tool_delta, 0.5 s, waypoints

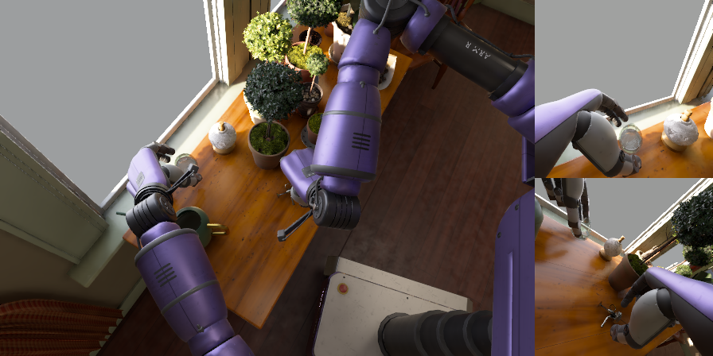R 150 1007 446, 13 98 16, -37 -11 92, 33, tips 26 40 218, 27 123 220, 11 76 130, -17 70 116, -37 69 104. L -218 1000 505, 36 82 45, 78 0 -62, 98, tips 27 -20 218, 41 -144 219, 11 -144 219, -17 -70 116, -37 -68 104. Camera 1062, 5 90 43, 100 -5 0

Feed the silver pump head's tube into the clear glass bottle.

R500505530500500500500t500500500i500500500m500500500r500500500l500500500 L498499526500500500499t500500500i500501500r500500500l500500500
